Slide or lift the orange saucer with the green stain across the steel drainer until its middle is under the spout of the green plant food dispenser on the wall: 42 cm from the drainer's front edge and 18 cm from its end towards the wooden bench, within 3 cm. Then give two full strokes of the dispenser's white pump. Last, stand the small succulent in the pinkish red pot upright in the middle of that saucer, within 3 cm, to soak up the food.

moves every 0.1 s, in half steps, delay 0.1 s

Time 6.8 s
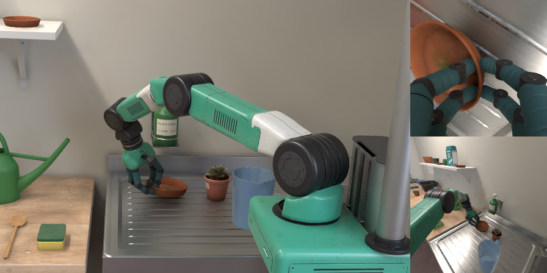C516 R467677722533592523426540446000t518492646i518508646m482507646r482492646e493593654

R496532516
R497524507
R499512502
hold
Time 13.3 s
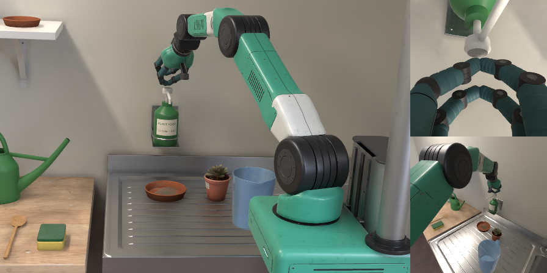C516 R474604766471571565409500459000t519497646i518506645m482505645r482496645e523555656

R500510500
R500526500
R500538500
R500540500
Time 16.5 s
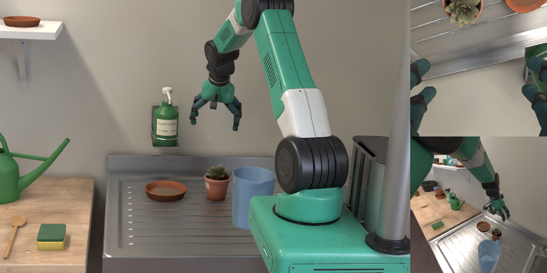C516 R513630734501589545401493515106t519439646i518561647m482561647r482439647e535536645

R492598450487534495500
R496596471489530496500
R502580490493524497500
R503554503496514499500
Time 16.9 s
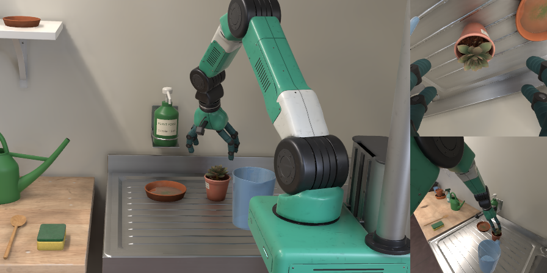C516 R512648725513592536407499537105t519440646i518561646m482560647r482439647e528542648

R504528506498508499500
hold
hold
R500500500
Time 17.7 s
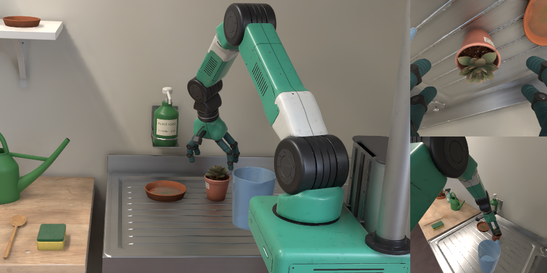C516 R512654726515593534409500541105t519440646i518561646m482560647r482439647e526547652

R510566523
R512572524
R510566523501498498500
R510554519
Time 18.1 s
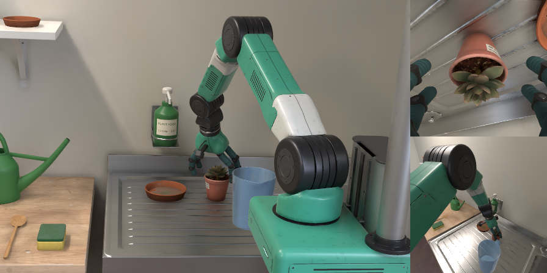C516 R514665730515593534409500541105t519440646i518561646m482560647r482439647e526555658

R507540516
R505526508
hold
R500502500
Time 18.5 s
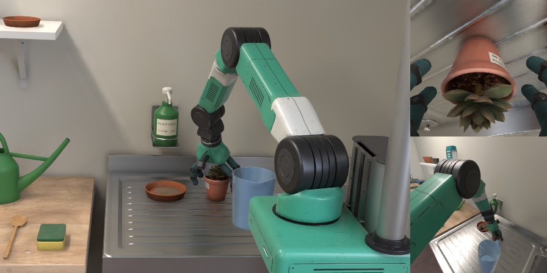C516 R516674733516593534409500541105t519440646i518561646m482560647r482439647e526562662

hold
hold
R500502500t500511500i500488500m500488500r500512500
R501502503
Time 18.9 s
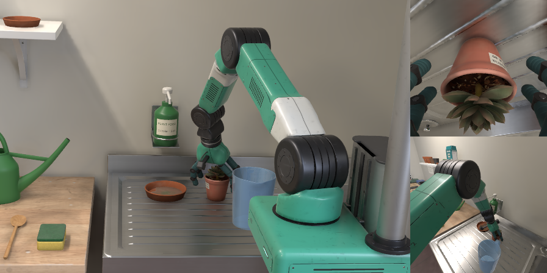C516 R516674733516593534409500541104t519440646i518560647m482560647r482440647e526562662

R501504503t500509500i500488500m500488500r500512500
Rt500505500i500488500m500488500r500512500
R500504500t500504500i500488500m500488500r500512500
Rt500505500i500488500m500488500r500512500
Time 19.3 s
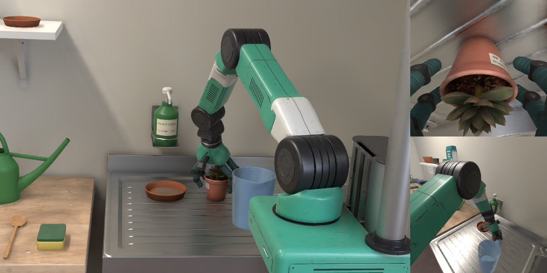C516 R516675733516593534409500541076t519452646i518544647m482544647r482456647e526563662

R501504503t500507500i500488500m500489500r500511500
Rt500509500i500495500m500501500r500499500
Rt500512500i500499500m500501500r500499500
Rt500501500i500496499m500496499r500504499
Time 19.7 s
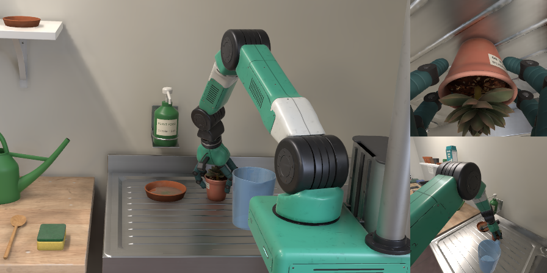C516 R516675734516593534409500541057t518461646i518535647m482538647r482461647e526563663

Rt500505499i500486497m500484497r500516497
Rt500512497i500474493m500473494r500527494
Rt500519496i500469491m500470492r500533492
Ri500471491r500533491
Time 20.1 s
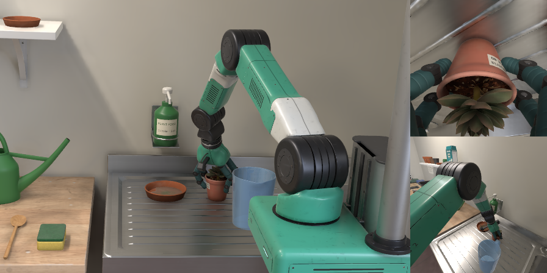C516 R516676734516593534409500541052t519464646i518532646m482534646r482462646e526564663

hold
R500492500
R500476500
R491458501500498500500
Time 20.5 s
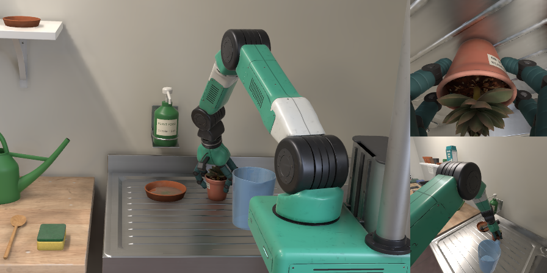C516 R516675734516593534409500541051t519464646i518531646m482534646r482463646e526563663

R477444500500494500500
R453448499499490502500
R431468501499486502500
R416488502500482500500
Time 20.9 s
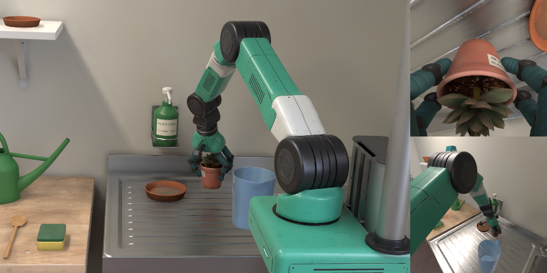C516 R510665734513593535407500536051t519464646i518531646m482534646r482463646e525558659

R409498501500482500500
R409500501500482500500
R411500502500482500500
R416506502500484500500
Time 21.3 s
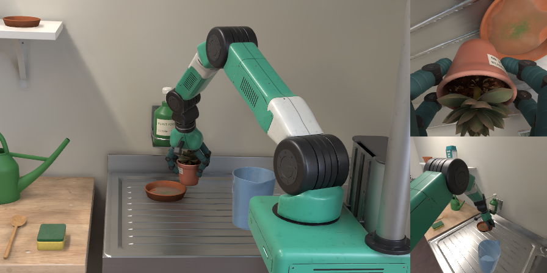C516 R493665734509593536403500525051t519464646i518531646m482534646r482463646e517562658

R422518502502486501500
R442532501502490501500
R468538500
R487534499
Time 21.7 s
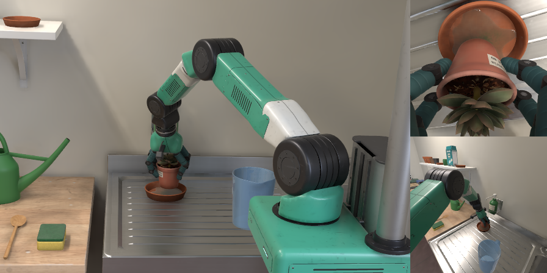C516 R479669735506593537401500516051t519464646i518531646m482534646r482463646e509569657

R498526499
R500516500
hold
hold
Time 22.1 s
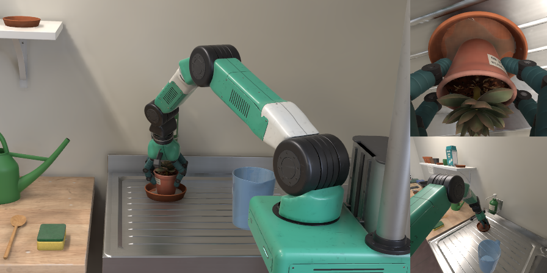C516 R478674735506593537401500516051t519464646i518531646m482534646r482463646e508573658

hold
Rt500509498i500485497m500485497r500517497
Rt500499500i500499500m500499500r500501500
Rt500498500i500502500m500502500r500498500
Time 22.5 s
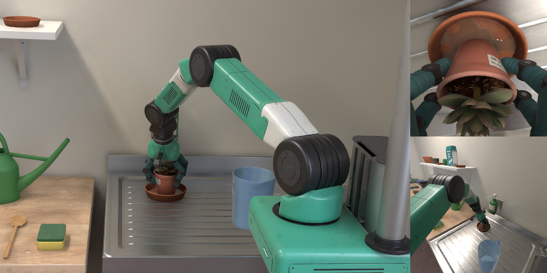C516 R478674735506593537401500516052t519464646i518531646m482534646r482463646e508573658

Rt500496500i500504500m500504500r500496500
Rt500490500i500513500m500511500r500491500
Rt500478500i500527500m500524500r500477500
Rm500522500r500481500
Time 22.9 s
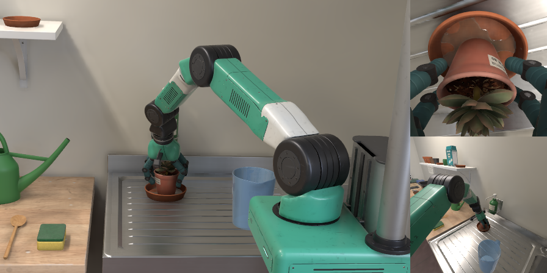C516 R478674735506593537401500516070t519455646i518541647m482542647r482455647e508573658

Rm500514500r500489500
Ri500505500
hold
hold
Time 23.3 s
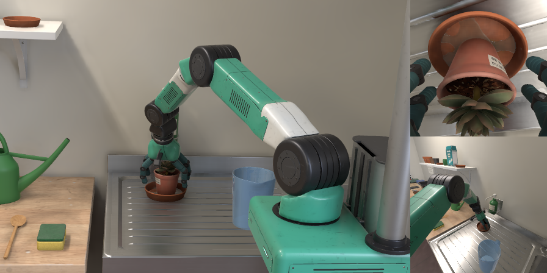C516 R478674735506593537401500516105t519439646i518561647m482561647r482440647e508573658

hold
R500496494
R498484482
R494468466
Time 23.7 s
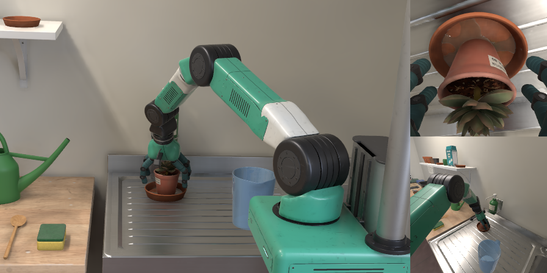C516 R478674734506593537401500516105t519439646i518561647m482561647r482440647e508573658

R491452451
R491440441
R488430436
R490424432
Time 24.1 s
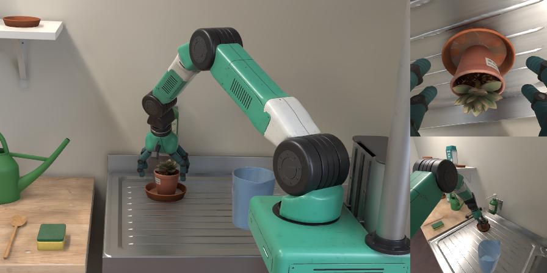C516 R477664724506592538401500516105t519439646i518561647m482561647r482440647e508562652

R489422434
R490424436498500499500
R490432443
R492446454
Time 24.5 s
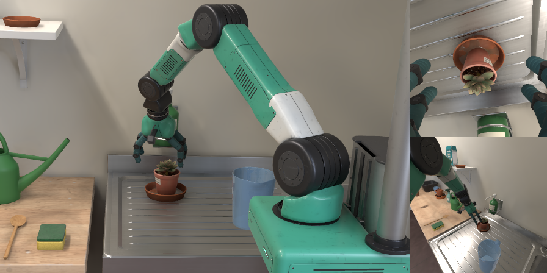C516 R474649711506593538401500516105t519439646i518561647m482561647r482440647e509547642

R493460467
R497476480
hold
hold
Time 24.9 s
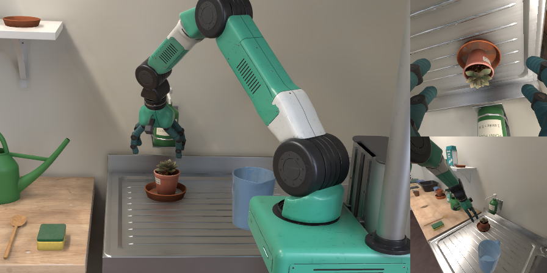C516 R473641705506593537401500516105t519439646i518561647m482561647r482440647e510540635

hold
hold
hold
hold
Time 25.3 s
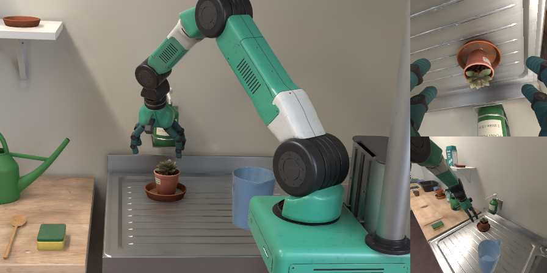C516 R473641705506593537401500516105t519439646i518561647m482561647r482440647e510540635

hold
hold
hold
hold
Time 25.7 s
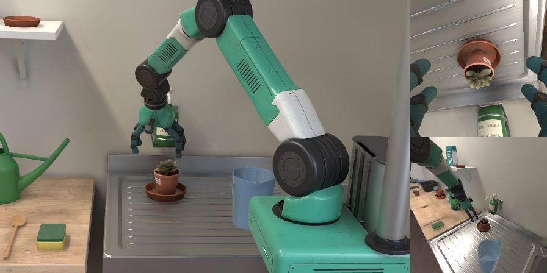C516 R473641705506593537401500516105t519439646i518561647m482561647r482440647e510540635

hold
hold
hold
hold
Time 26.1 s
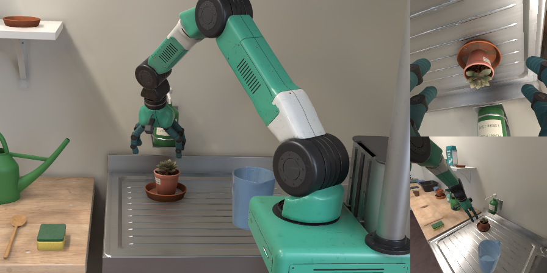C516 R473641705506593537401500516105t519439646i518561647m482561647r482440647e510540635

hold
hold
hold
hold
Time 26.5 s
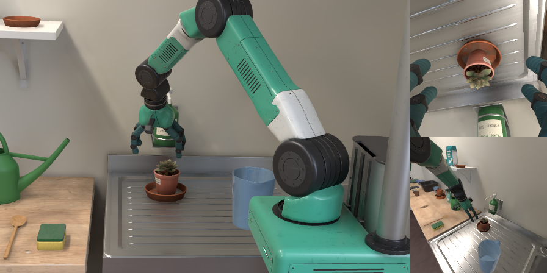C516 R473641705506593537401500516105t519439646i518561647m482561647r482440647e510540635

done
